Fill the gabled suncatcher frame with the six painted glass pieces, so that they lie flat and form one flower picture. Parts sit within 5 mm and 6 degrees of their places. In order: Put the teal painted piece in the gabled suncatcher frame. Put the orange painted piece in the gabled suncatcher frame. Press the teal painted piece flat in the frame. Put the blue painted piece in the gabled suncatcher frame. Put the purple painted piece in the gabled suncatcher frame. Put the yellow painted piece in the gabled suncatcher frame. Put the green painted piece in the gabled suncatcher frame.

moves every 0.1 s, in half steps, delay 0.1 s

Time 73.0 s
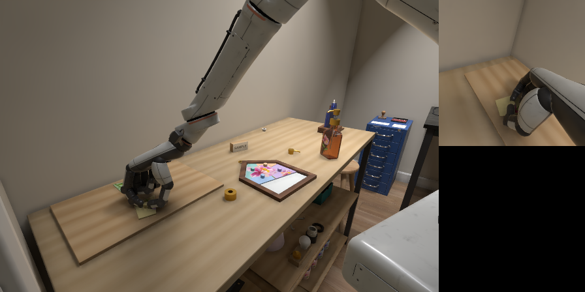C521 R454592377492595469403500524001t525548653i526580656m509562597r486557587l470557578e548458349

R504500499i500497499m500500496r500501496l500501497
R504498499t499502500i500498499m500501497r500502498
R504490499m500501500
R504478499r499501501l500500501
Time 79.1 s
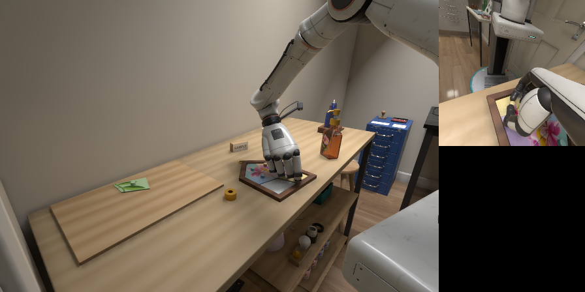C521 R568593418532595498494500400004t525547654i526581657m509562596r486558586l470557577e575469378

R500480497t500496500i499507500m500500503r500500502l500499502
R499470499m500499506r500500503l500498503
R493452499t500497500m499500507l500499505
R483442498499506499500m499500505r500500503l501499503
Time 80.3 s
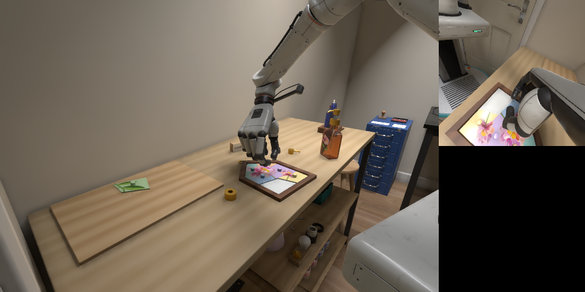C521 R544577415524596486435505424011t525543654i525589657m509562605r486557594l470555584e578459372

R433498494496566507500
R433498494494566506500
R431500494494568503500
R429498493494566503500
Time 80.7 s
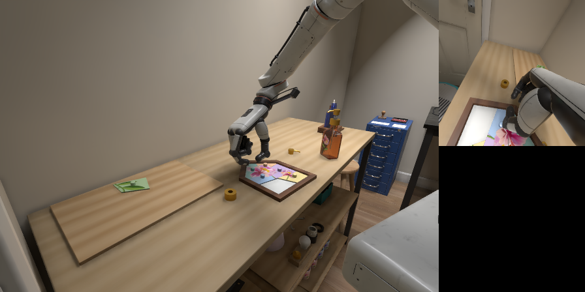C521 R529577413511596474407501463011t525543654i525589657m509562605r486557594l470555584e579455369

R425498492494566503500
R421500490496566501500
R416500489497564500500
R413500489497564497500
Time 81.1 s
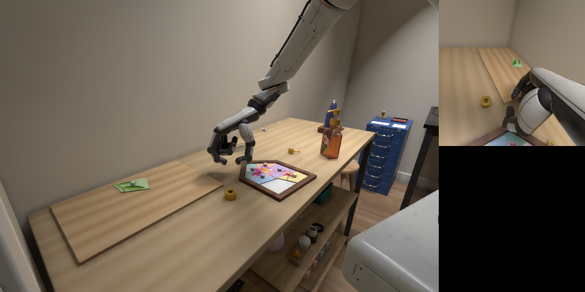C521 R511577412497594467401500512011t525543654i525589657m509562605r486557594l470555584e578449363

R409498488497566497500
R405498486501566499500
R401498485503568497500
R401500485503566497500
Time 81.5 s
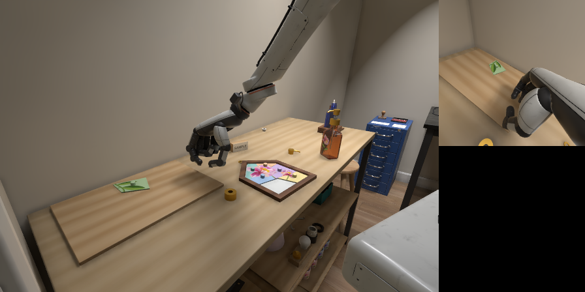C521 R490577409483594469418504557011t525543654i525589657m509562605r486557594l470555584e571444353

R398498485504566499500
R399496484506564500500
R404494485507560501500
R408494486506556503500
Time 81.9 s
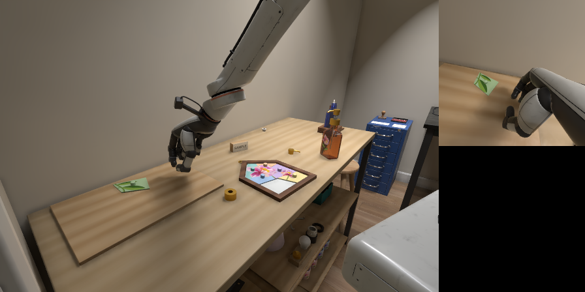C521 R468578407472594481454504589011t525543654i525589657m509562605r486557594l470555584e560444343

R419494489504548504500
R433496489503538503500
R455496492504524501500
R473498496503510500500
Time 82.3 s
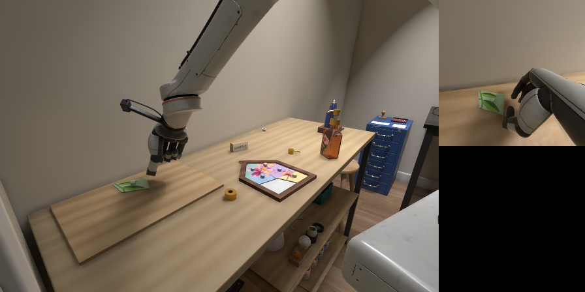C521 R450577405466594494488502599011t525543654i525589657m509562605r486557594l470555584e548450337

R486498497503504500500
R493498499
R499498499
hold
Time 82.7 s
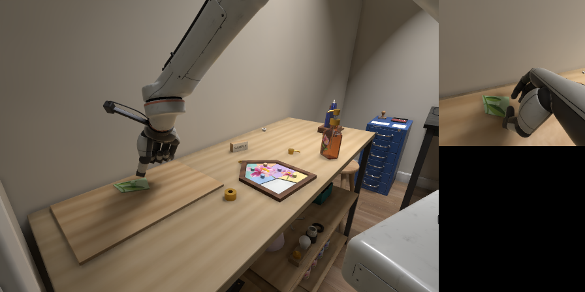C521 R445578405466594498493500600011t525543654i525589657m509562605r486557594l470555584e545453336

R501498499
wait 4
R503496500
hold
hold
hold
R494504500
R482514502
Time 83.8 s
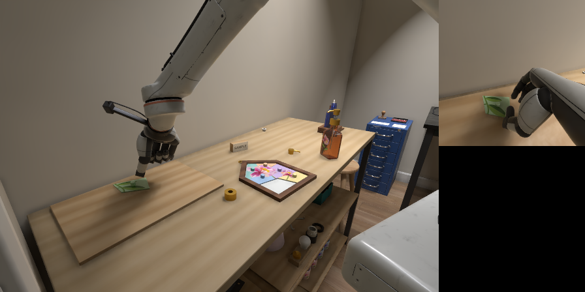C521 R445578405466594498493500600011t525543654i525589657m509562605r486557594l470555584e544453336

R469526503
R463532504
R469534503
R475534503
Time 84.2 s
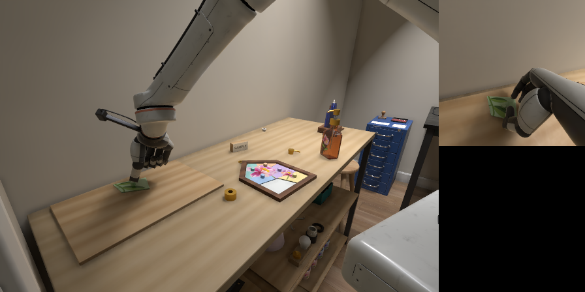C521 R439583405467594498493500600011t525543654i525589657m509562605r486557594l470555584e539459337

R484530502
R494524500
R501516499
R501510499
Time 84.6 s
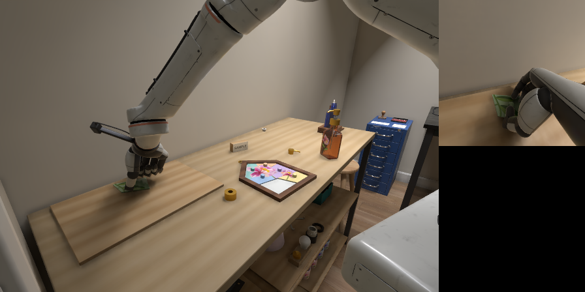C521 R435590406466594498493500600011t525543654i525589657m509562605r486557594l470555584e535466339

hold
Ri499501500
hold
Rt500503501i500498501
Rt500505501i501496501
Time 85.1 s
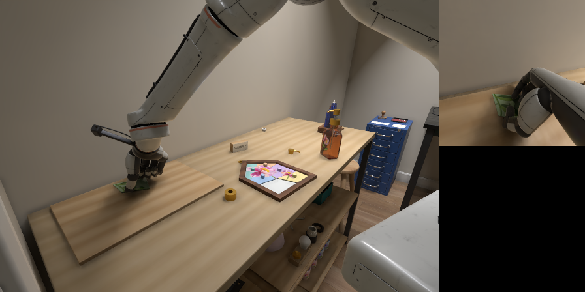C521 R435591406466594498493500600011t525544654i525589656m509562605r486557594l470555584e535466339

hold
Rt499503500i500495500
Rt499497500i500495500
Ri500495500
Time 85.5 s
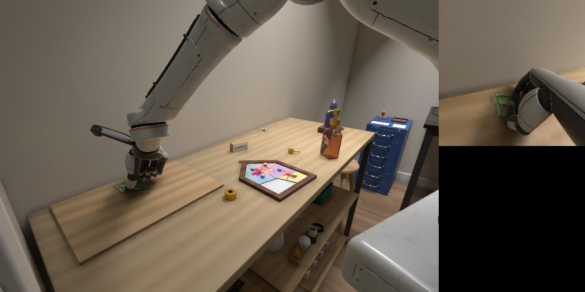C521 R434591406466594498493500600004t525548654i526584656m509562605r486557594l470555584e535466339

Ri500495500
Ri501496501
Rt500501501i500500501
Rt500503500i500499499m500500499r500500499l501500499
Rt500505499i500498498m500500495r500500496l501501496
hold
